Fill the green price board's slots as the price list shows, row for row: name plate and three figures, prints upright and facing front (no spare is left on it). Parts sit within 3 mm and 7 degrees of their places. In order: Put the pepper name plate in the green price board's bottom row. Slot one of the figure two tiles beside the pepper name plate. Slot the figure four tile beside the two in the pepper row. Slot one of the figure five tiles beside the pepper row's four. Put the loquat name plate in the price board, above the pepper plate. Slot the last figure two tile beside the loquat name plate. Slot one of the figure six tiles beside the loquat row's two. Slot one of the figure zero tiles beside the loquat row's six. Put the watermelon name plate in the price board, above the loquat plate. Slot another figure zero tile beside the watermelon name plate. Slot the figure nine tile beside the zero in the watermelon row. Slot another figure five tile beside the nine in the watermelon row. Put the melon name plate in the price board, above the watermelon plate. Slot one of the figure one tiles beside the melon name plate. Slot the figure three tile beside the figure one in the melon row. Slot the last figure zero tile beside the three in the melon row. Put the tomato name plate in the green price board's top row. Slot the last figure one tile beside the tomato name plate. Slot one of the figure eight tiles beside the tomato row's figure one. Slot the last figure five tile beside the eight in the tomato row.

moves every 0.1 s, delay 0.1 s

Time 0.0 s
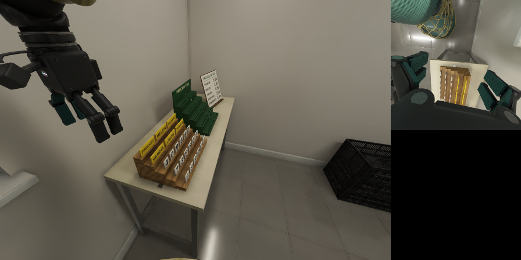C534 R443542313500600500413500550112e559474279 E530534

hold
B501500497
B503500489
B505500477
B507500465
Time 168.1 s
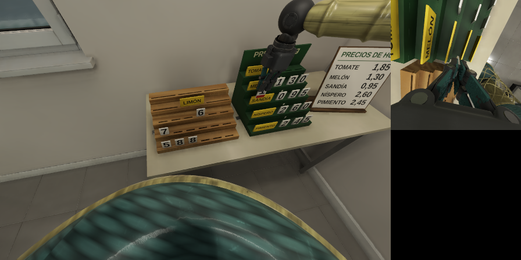C553 R572588375499600499521499402004e650517285 E518553

R531480540e493501510
R530480542e490500513
R528481543e488500516
R528483544e486501519
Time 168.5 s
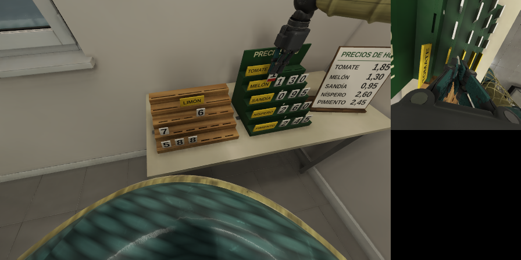C553 R587578395499600498521499402004e646518290 E518553

R525489542e485503520
R522496538e485506520
R516506530e488508518
R510515519e494509512
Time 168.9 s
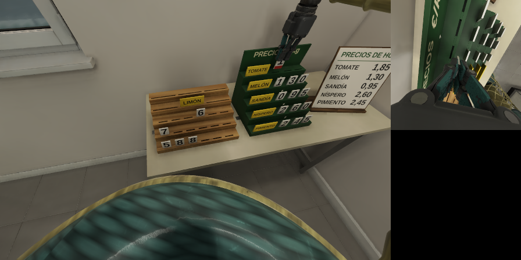C553 R596576410499600498521499402004e642519297 E518553

R504517510e499509507
R501514503
R499508501
R499503500
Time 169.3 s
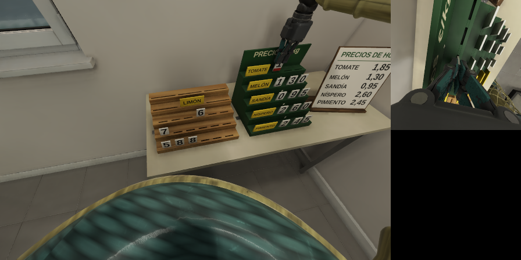C553 R598582413500600499521499402004e640523301 E518553

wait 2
R500500500
R500501500
R500502499
R500503499500500499500
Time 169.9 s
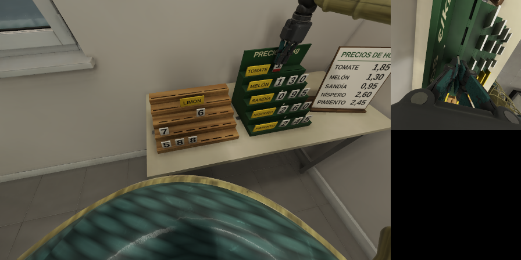C553 R598583414500600499521499402004e640523301 E518553

R500505500
R499507500
R499509500
R500510500
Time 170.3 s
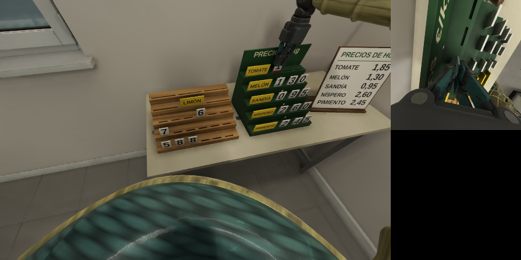C553 R598585413500600499521499402004e641524301 E518553

hold
R499502500
hold
hold
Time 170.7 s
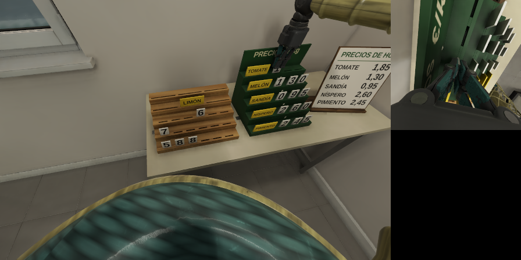C553 R598587413500600499521499402004e641524301 E518553

R499500500500500500514
hold
hold
R500500500
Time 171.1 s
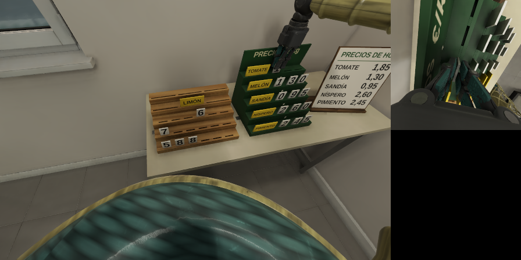C553 R598587413500600499521499402019e641524301 E518553

R500497500
R500492500
R499484499
R498474499e498493498
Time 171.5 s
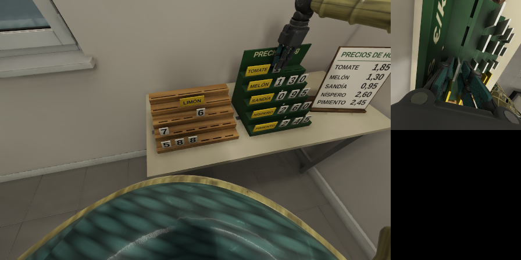C553 R598586413500600499521499402020e641524301 E518553

R492472494e498490496
R482479487e499488493
R471491479e501489492
R462502473e503492492
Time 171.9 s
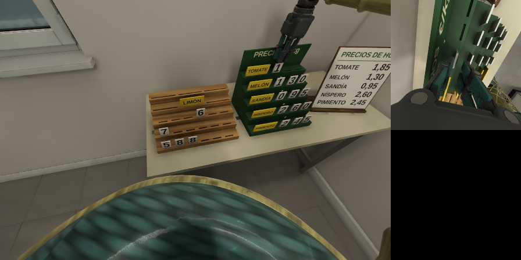C553 R595576411500600500521500402020e640519299 E518553

R458511470e503494493
R457516468e502496495
R456518468e501497497
R456518468e499498499
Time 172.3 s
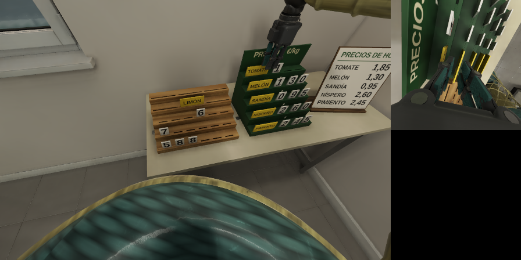C553 R578580398501600500521500402020e641516296 E518553

R456518469e497497501
R456518469e495497503
R456518469e494497505
R457518468e492497507
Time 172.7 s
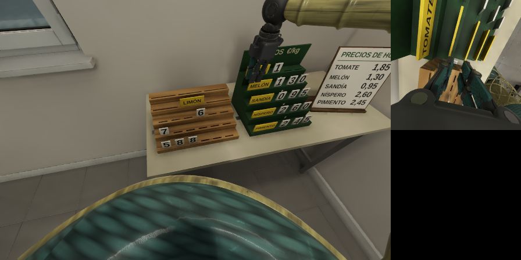C553 R557589383501600500521500402020e639514297 E518553

R457518468499500501500e490497508
R456518469e488497510
R456518469e486497512
R456518469500500501500e482496514
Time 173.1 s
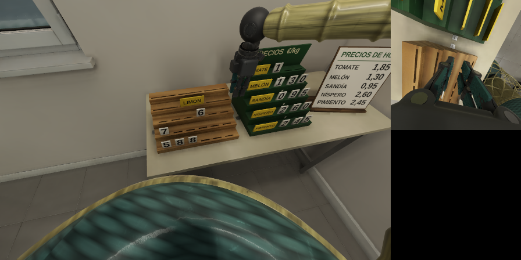C553 R539596369501600500520499402020e633512301 E518553

R457519469e480496515
R457519468e477496517
R457518469e475497518
R457518469e472498519
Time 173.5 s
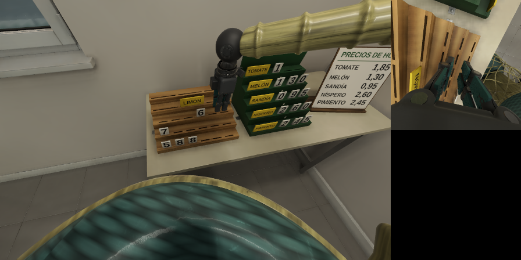C553 R522604357500600500520500402020e626511307 E518553

R458520470e470499520
R459523470e467500521
R464528473e468504521
R472534479e472509521
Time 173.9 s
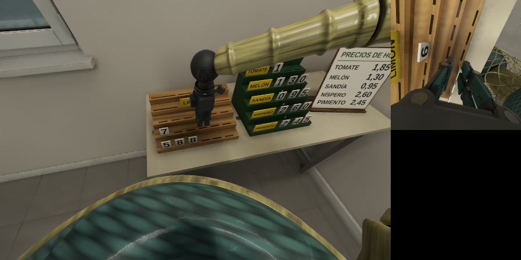C553 R504612344500600500520500402020e612510315 E518553

R482535487e480514519
R492532495
R498525499
R501516500
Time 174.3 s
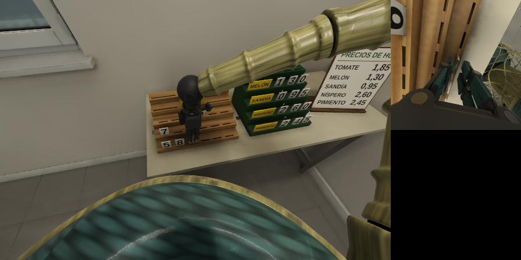C553 R496627338500600499521499402020e602514323 E518553

R500509499
hold
hold
hold
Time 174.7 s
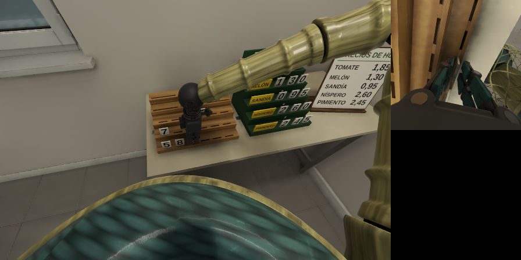C553 R496632338500600499520499402020e601516325 E518553

R500500500500500500480
hold
hold
hold
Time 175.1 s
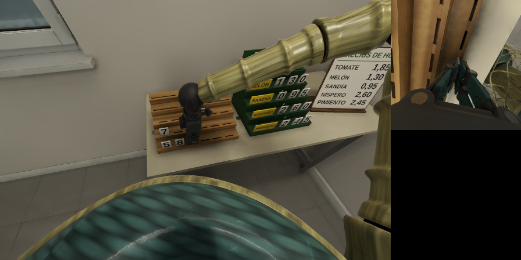C553 R496632338500600499520500402004e601516325 E518553

R500497500
R500492500
R501484500e506496495
R502474500
